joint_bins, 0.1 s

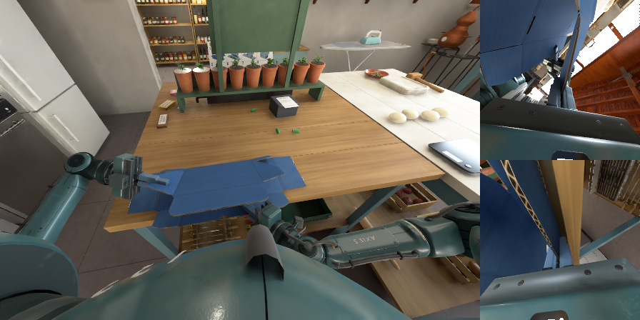R joints 58 38 -114 129 -35 -53 14, 347 20 22, 64 69 -33, -35 -11 -93, 3. L joints -3 42 11 104 123 -93 -135, 345 243 111, -3 -98 -20, 50 -19 84, 2. Torso joints 423. Base. Head 6 46. Camera 108 8 472, 69 7 -72, 10 -99 0

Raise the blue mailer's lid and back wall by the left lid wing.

136 127 129 131 150 128 124 1 138 129 122 120 137 126 146 1 128 128 128 128 128 128
